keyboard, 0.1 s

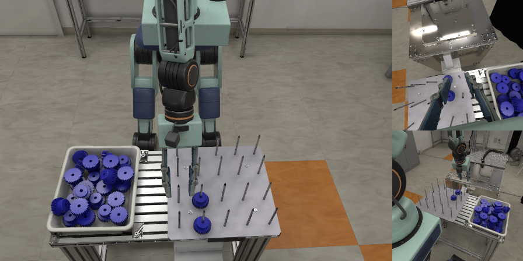R -11 681 393, 3 90 -44, -99 -3 -12, 43. Base. Camera 871, 3 76 64, 100 -4 0

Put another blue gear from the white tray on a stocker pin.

> a26 w6 i2 q1 j1
